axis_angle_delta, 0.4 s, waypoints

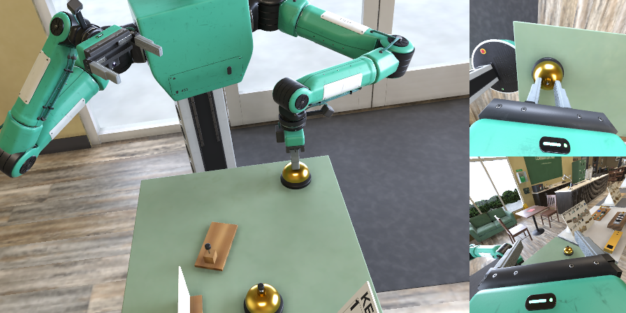R 481 -222 454, 82 54 -17, 55 -84 -3, 110. L 493 114 67, 0 0 -100, 94 -34 0, 27. Camera 1374 -256 878, -76 18 -63, 32 94 -12

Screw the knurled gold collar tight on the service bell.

right position: 0.0 0.0 0.0
left position: -0.1 0.0 0.0; rotation: 0.04 0.02 1.00 2.5
